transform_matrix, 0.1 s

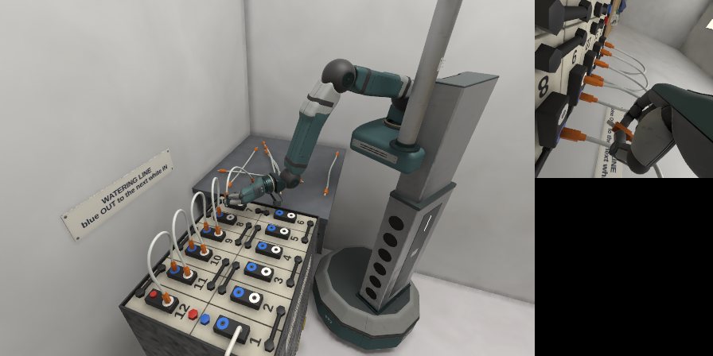R 216 692 963, 68 67 -28, -60 74 31, 1, tips 19 34 108, 18 56 110, 6 45 62. Base. Camera -427 950 1479, 70 -47 -54, -56 -83 -1
matrix: -0.414 -0.600 0.685 0.216 0.046 0.737 0.674 0.692 -0.909 0.311 -0.277 0.963; gripper: 0.001; thumb: 0.019 0.034 0.108; index: 0.018 0.056 0.110; middle: 0.006 0.045 0.062
base: 0.000 0.000 0.000

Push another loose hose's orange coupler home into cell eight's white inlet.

matrix: -0.443 -0.591 0.674 0.217 -0.088 0.777 0.624 0.692 -0.892 0.217 -0.396 0.944; gripper: 0.000; thumb: 0.018 0.055 0.091; index: 0.025 0.029 0.085; middle: 0.006 0.045 0.063
